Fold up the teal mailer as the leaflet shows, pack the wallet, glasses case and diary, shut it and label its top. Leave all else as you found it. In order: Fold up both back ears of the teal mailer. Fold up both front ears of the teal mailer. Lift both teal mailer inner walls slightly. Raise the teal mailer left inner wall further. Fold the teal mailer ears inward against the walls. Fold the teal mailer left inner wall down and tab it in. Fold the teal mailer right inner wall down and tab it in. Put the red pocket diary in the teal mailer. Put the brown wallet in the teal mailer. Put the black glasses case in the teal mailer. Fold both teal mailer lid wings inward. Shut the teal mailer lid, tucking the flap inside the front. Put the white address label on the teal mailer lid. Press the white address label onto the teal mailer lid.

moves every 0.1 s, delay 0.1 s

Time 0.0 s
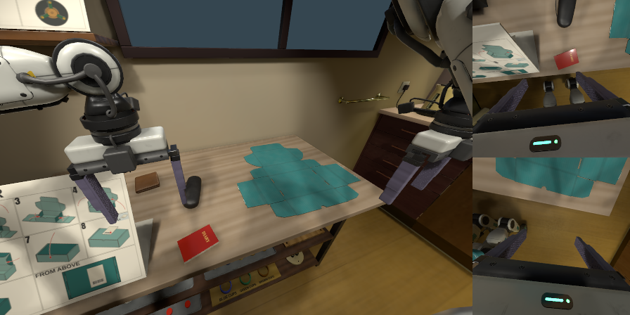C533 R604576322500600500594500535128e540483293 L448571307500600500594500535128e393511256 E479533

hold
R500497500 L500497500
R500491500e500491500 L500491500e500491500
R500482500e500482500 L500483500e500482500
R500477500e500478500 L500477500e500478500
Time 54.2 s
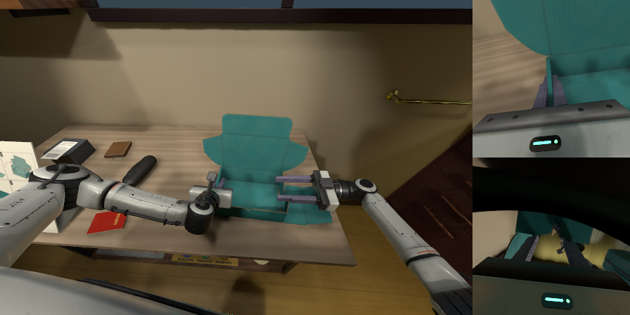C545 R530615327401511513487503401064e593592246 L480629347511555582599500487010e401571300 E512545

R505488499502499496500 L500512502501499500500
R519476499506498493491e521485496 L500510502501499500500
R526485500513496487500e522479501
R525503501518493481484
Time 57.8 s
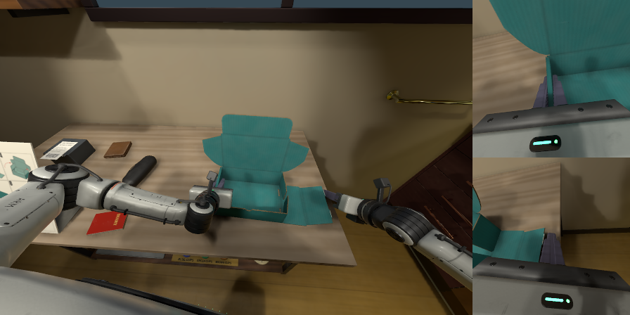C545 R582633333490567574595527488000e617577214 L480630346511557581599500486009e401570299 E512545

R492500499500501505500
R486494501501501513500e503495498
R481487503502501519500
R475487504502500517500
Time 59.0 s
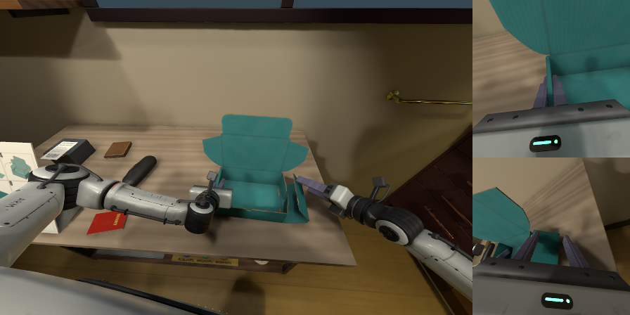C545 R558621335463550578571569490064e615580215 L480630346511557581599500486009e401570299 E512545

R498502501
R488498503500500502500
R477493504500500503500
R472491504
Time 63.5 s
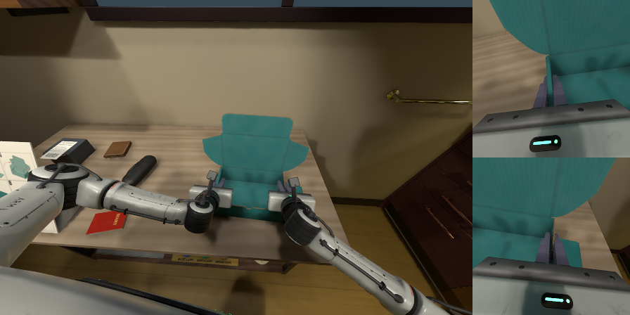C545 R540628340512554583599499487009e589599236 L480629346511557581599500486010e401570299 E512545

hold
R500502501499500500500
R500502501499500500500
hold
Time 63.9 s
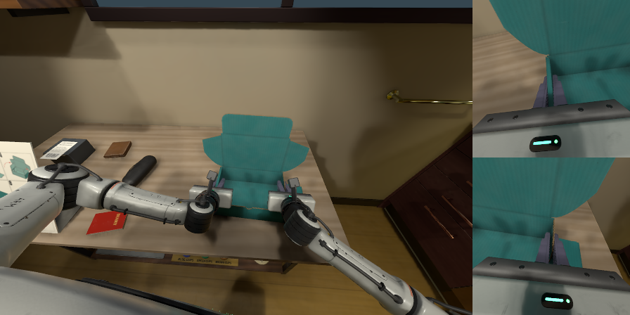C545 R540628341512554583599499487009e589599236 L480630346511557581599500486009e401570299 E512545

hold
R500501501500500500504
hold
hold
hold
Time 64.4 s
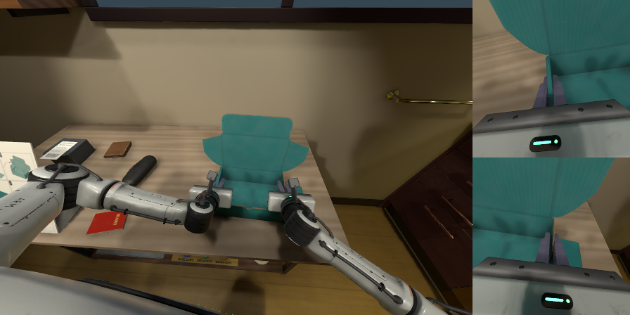C545 R540628341512553584599499486013e589599236 L480630346511557581599500486009e401570299 E512545

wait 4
R500503501500501501500
hold
hold
R500529496
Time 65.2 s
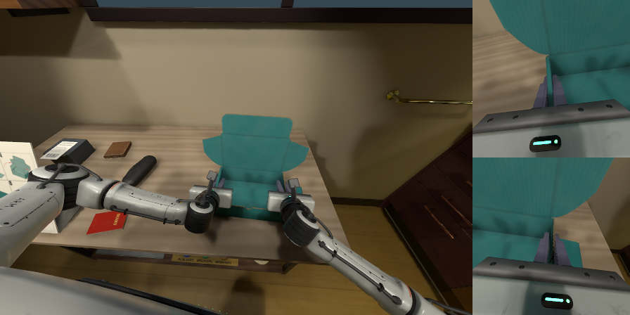C545 R540628341512553584599500486013e588600236 L480630346511557581599500486009e401570299 E512545

R500551492500500501500
R501556488
R500502504501500501500 L501503503499500500500
hold
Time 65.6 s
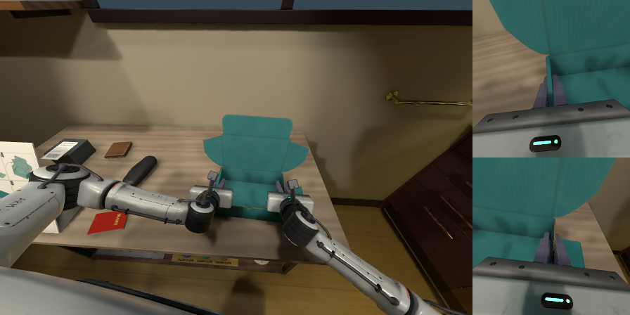C545 R539629342512552584599500486013e588600236 L480630347511557581599500486010e401570300 E512545

hold
R501501500503500500500
hold
R500502500501500500509
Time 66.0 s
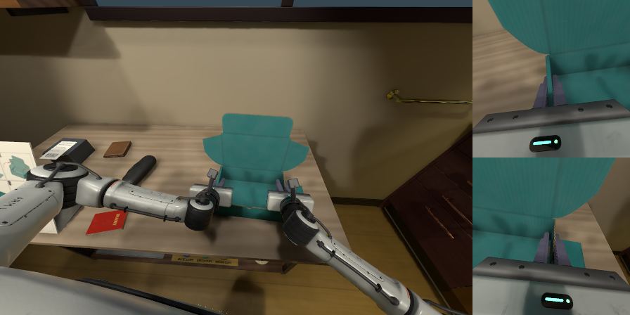C545 R539628342512551585599500486013e588600235 L480630346511559580599500486009e400569299 E512545

R500500498 L500503501503499500500
R500496495500500500514 L500504502
R499485489495501501500 L500507503504499499500
R500474483488501502503 L499509504505499499500
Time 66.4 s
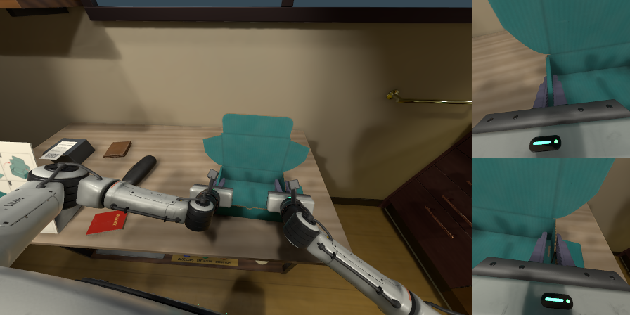C545 R539627341512551585599500487027e588600234 L480630346511558580599501486010e401570299 E512545

R499467478483500502500
R500466475480500502505e498487529 L499510503
R512472473480500502500
R528482473482500502505
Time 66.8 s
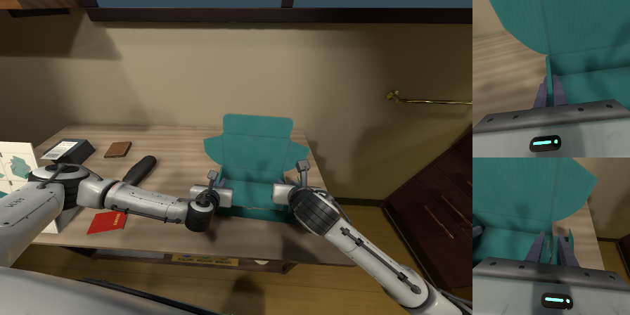C545 R539614331510569572599500486035e588597243 L480630347512557581599500486010e401570299 E512545

R538489473483500502500
R542492474484500502500e527482494
R530494482488500501500e522483496
R513498493e509491499
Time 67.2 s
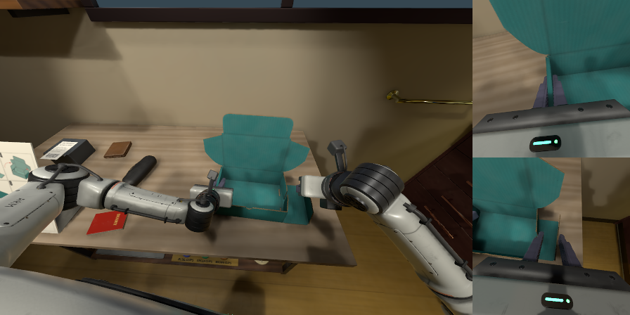C545 R554607318507585552599500486040e597590243 L480630347512557581599500486010e401570299 E512545

hold
hold
hold
hold
hold
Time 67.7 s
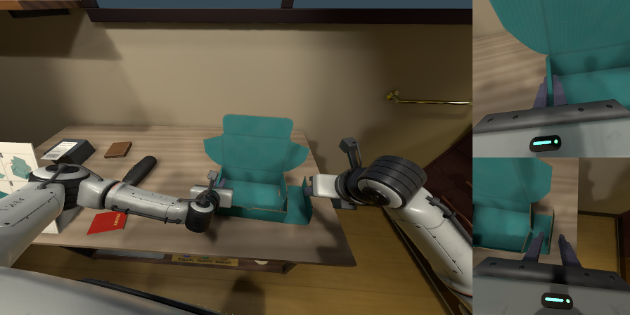C545 R557607316507588548599500486040e600588242 L480630347512557581599500486009e401570299 E512545

R501500502
hold
hold
R496507502499501493500
R492513503498501487500
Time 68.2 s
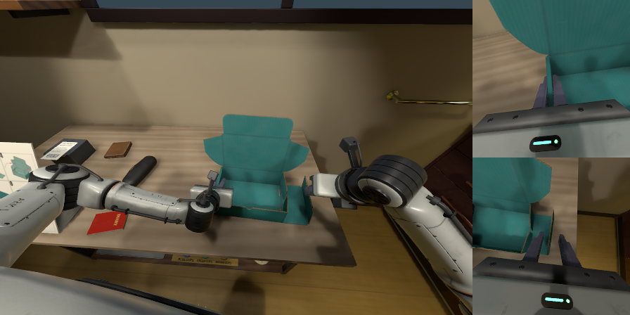C545 R556608317511587547599495485040e598588244 L480630347512557581599500486009e400570299 E512545

R495523503498501490500
R502534502
R506540500
R505537500
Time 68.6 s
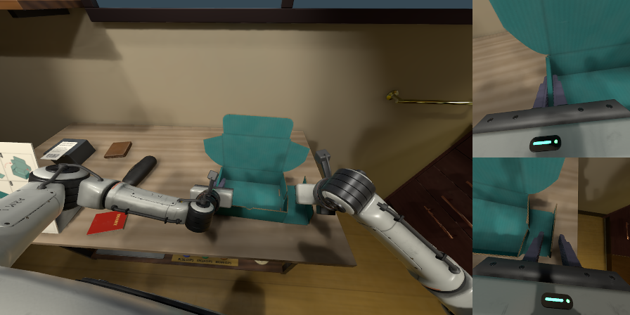C545 R556619317519587545598486484040e596590245 L480630347512557581599500486009e401570299 E512545

R502523501
hold
R500501501
R500500501500500500497
hold
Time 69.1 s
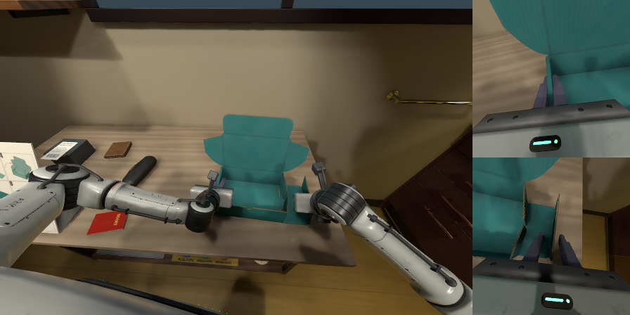C545 R557627317519587546598486484040e597592239 L480630347512557581599500486009e401570299 E512545

R500501501
hold
hold
R500501501500500500497
hold
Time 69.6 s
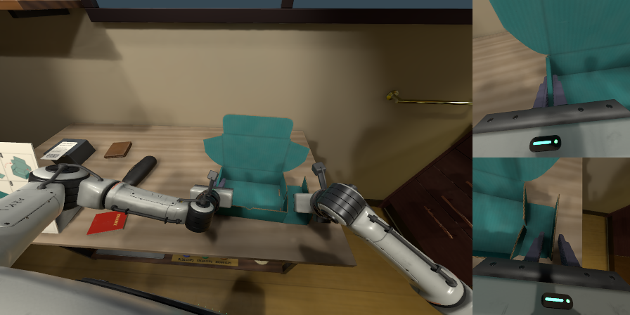C545 R557627317519587546598486484034e597592239 L480630347512557581599500486009e401570299 E512545

R500501501500500500497
hold
R500501501500500500497
hold
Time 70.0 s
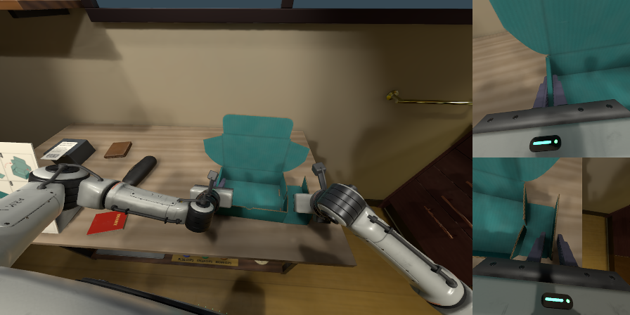C545 R557627317519587546598486484031e597592239 L480630347512557581599500486009e401570299 E512545

R500501501499500500497
hold
R501501502500500500497
hold
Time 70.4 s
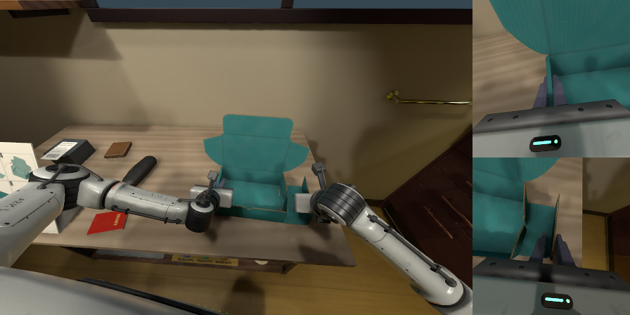C545 R557627317519587546598486484025e597592239 L480630347512557581599500486009e401570299 E512545

R500501501500500500497
hold
R500501501500500500497
hold
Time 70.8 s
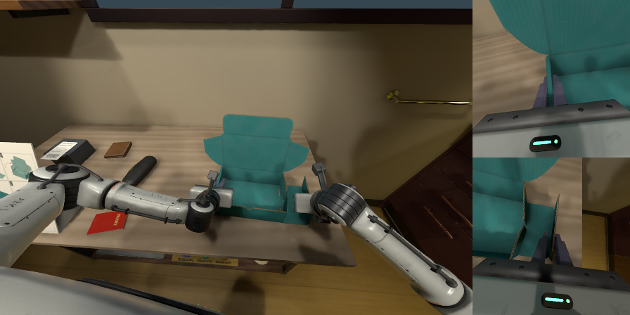C545 R557627317519587546598486484019e597592239 L480630347512557581599500486009e401570299 E512545

R500501501499500500497
hold
R500501502500500500497
hold
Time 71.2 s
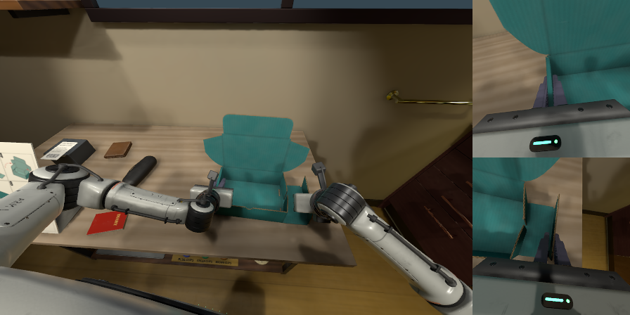C545 R557627317519587546598486484013e597592239 L480630347512557581599500486009e401570299 E512545

R500501501500500500497
hold
R499501501500499501497
hold
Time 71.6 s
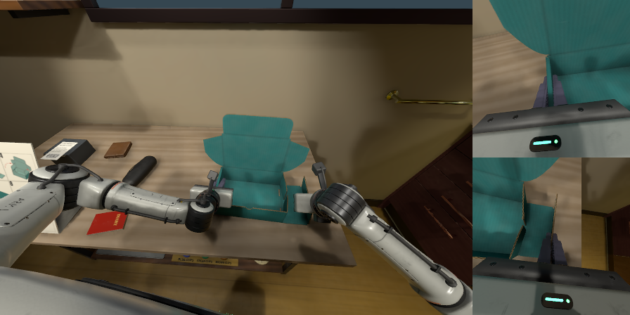C545 R557627317520587546598486484004e597592239 L480630347512557581599500486009e401570299 E512545

hold
hold
hold
R489484502499501494500
R480468503498501487500e475491546
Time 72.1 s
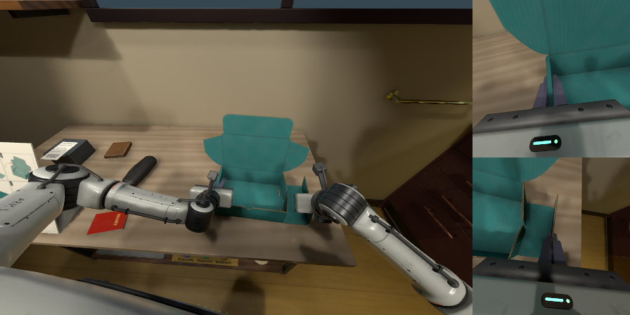C545 R557626317521586546598484485002e597592239 L480630347512557581599500486010e400570299 E512545

R475471504498500490500e486472553
R476482505499500495500e502452550
R478488504499500496500e501444546
R476489504499500495500e490444543
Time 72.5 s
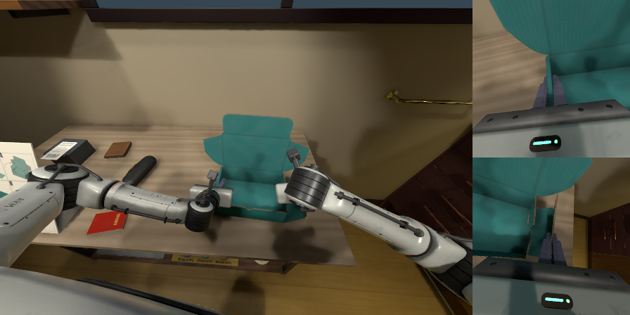C545 R549613318538582543593465485002e592580261 L480630347512557581599500485010e400570299 E512545

R468491505498500493500e470443545
R463493506498500491500e455448541
R470497505498500493500e460466526
R482500504499500497518e475483512
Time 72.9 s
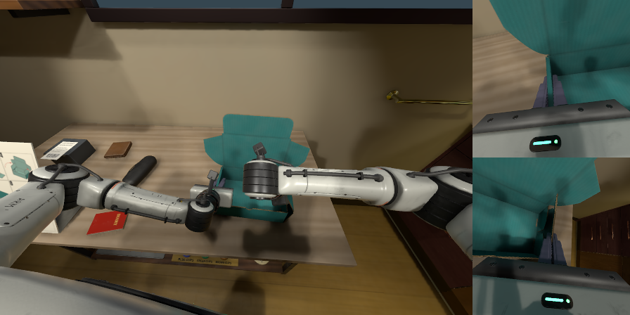C545 R536608320549576541586452486002e580555280 L481630347512557581599500485010e401570299 E512545

R492501502500501499500e489492505
hold
R497501502
hold
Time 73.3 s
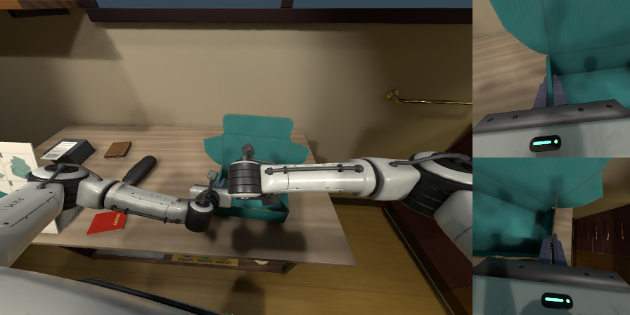C545 R533608320552575541585449486015e573550284 L480630347512557581599500485010e400570299 E512545

hold
R500497501500500502500
R501484501500500507500e513481499
R502471501501500511500e524465497
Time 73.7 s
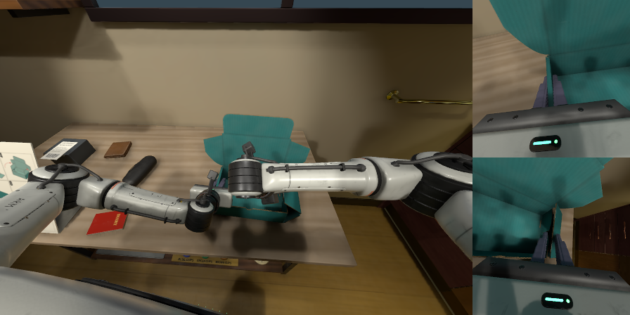C545 R533605320548578541587454486020e575547284 L480630347512557581599500485010e401570299 E512545

R503466501502500513500e529460493
R502470500501500512500e527462490
R501483500500500507500
hold
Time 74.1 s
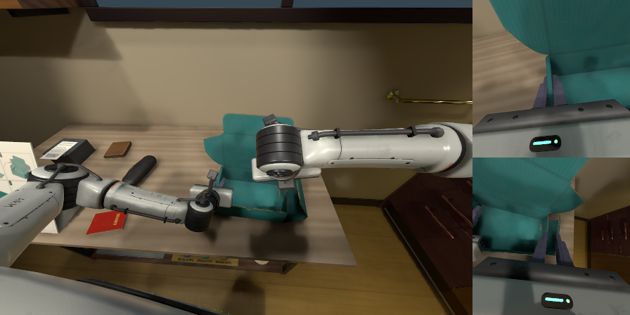C545 R534592320535583544594468485020e584533281 L480629347512557581599500485010e400570299 E512545

hold
R501501502500500500500
hold
hold
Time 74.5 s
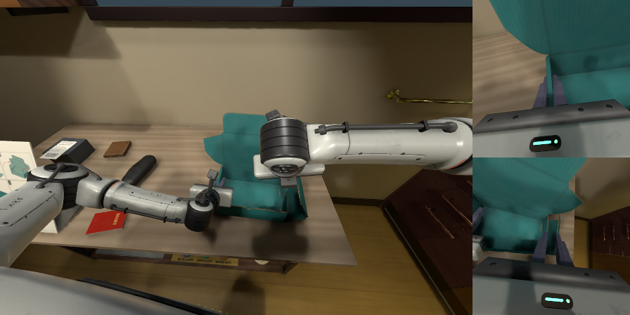C545 R534591320534583544594469485020e585532280 L480629347512557581599500485010e400570299 E512545

R511509506506500511521e529496484
R523516511512501522540e561503463
R528517511514501527540
R526516511514501527540
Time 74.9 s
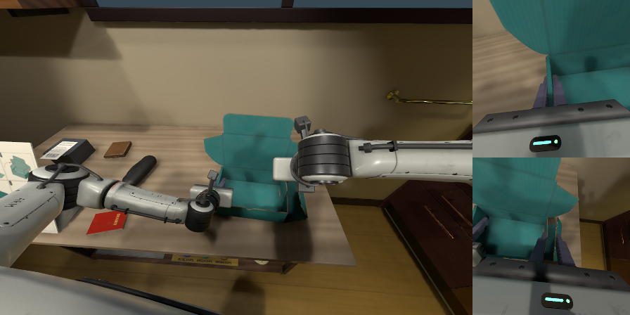C545 R542597323513582556598498481046e605535266 L480629347512557581599500485010e400570299 E512545

R525514512514501526536
R525514512514501525536
R522514512513501523500
R516516512512500520500e516512454
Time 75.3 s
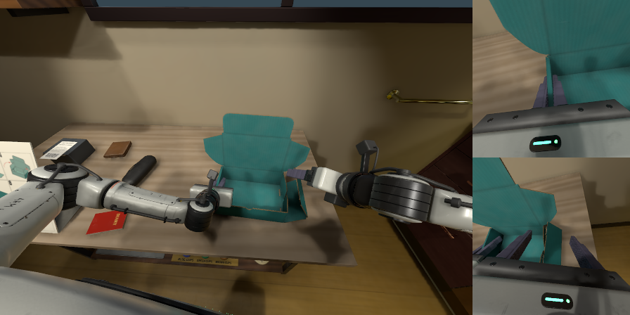C545 R551602327488569571592534483100e621544243 L480629347512557581599500485010e400570299 E512545

R504523514508500513500e503514483
R492529515503500506500
R485531518
R482529517
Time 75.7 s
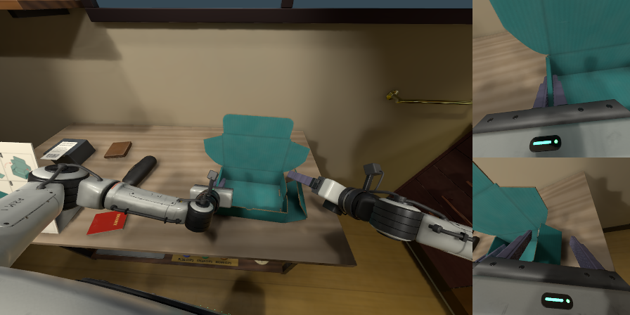C545 R551615334477559577586550487100e622555236 L480630347512557581599500485010e401570299 E512545

R479514512
R478497507
R477489504
R477488503500500500497
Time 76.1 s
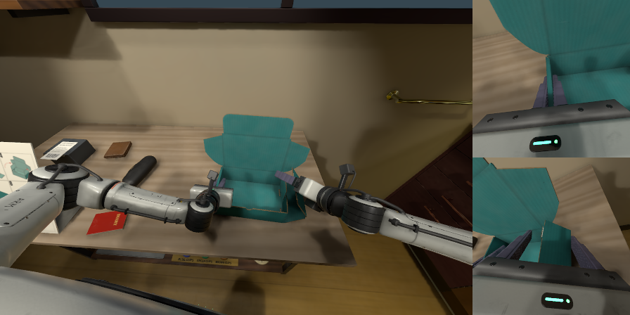C545 R543617337477559578586550487100e618559243 L480630347512557581599500485010e400570299 E512545

R478491504500500501500e490500517
R481495504500500504500
R494502503502500511500
R508508501504500516466
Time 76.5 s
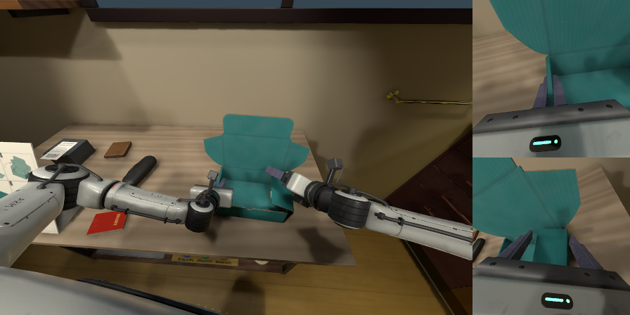C545 R534613339475557578583554487097e614560249 L480630347512557581599500485010e401570299 E512545

R510508499503500512500
hold
hold
hold
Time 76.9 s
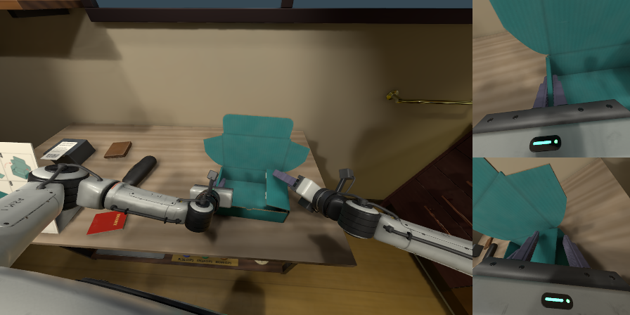C545 R537615338468550580575565489063e617564241 L480630347512557581599500485010e400570299 E512545

hold
R498504502499500491500
R496507503498501481496
R495509503498501478500e483496532
R496510502498501478493
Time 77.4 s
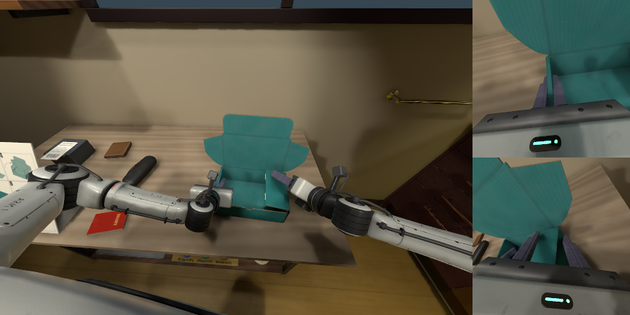C545 R536616339476556580584554488063e615563246 L480630347512557581599500485010e400570299 E512545

R498511502499501479500
R498511502499500480495
R500513502498501481500
R500515502499501482490e478502521
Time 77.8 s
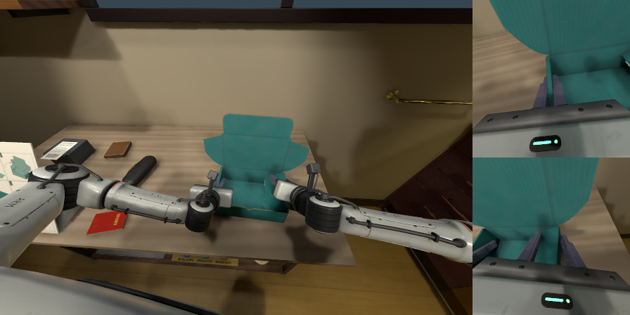C545 R535620339497561579596524486052e606563259 L480630347512557581599500485010e400570299 E512545

R502516502500500485492
R501517501500499490491
R504517501500499495500
R507512501502500498476
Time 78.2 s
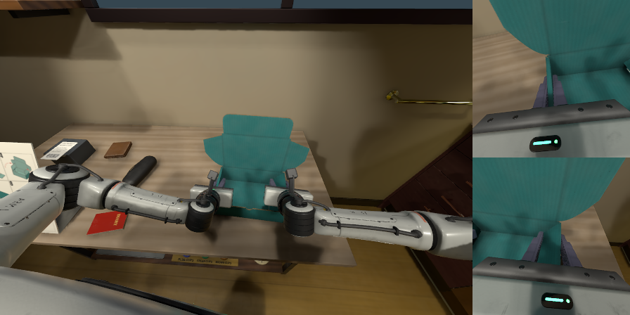C545 R536626339512560579599500485044e598566265 L480630347512557581599500486010e401570299 E512545

R510504502506500499500
R512498503508500499474
R507498503506501499500
hold
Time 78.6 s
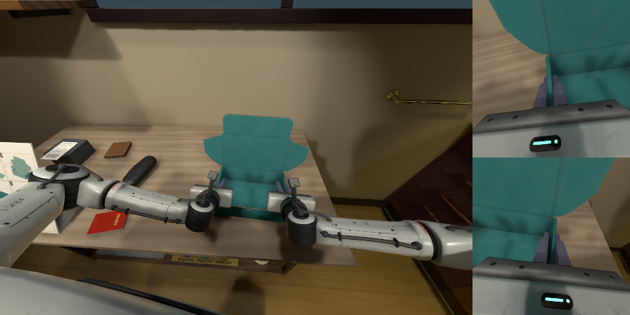C545 R539628339512554583599500486011e600568262 L480630347512557581599500486010e401570299 E512545

hold
hold
hold
hold
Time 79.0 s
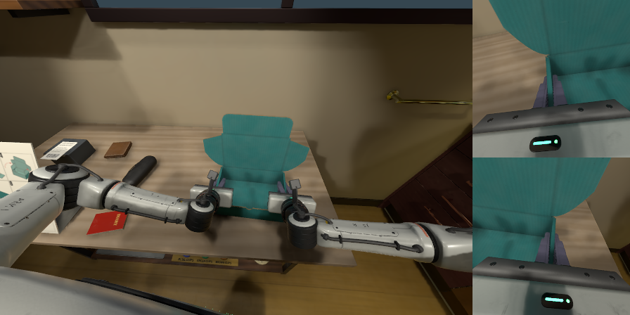C545 R540627339512553584599500485009e600568262 L480630347512557581599500486009e401570299 E512545

hold
hold
R501499503
hold
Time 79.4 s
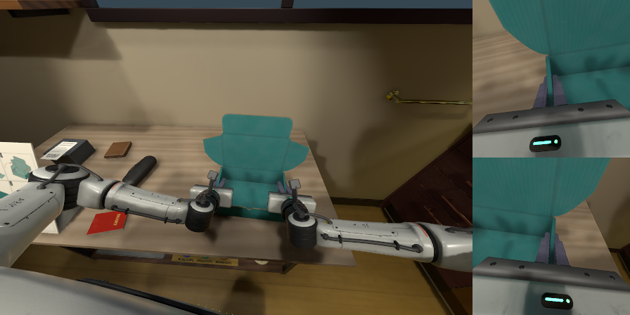C545 R540627339513553584599500485009e600568262 L480630347512557581599500486009e401570299 E512545

hold
hold
R501503503
R501508503
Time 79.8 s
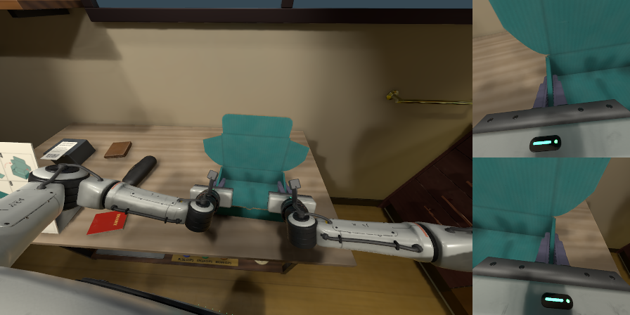C545 R540627339513553584599500485009e600568262 L480630347512557581599500486009e401570299 E512545

R501511503
R501515502e495506501
R501520502
R501524502
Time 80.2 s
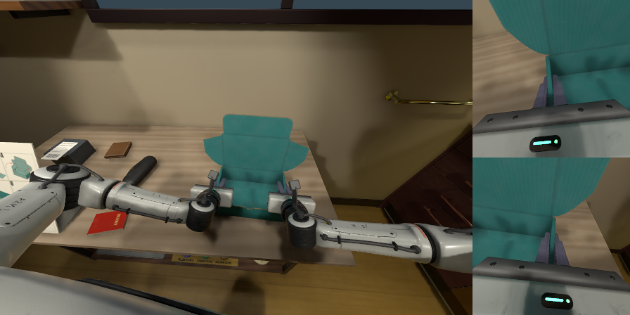C545 R540628340512552584599500485009e600569263 L480630348511557581599500486010e401571300 E512545

R501524502
hold
R501522502
hold
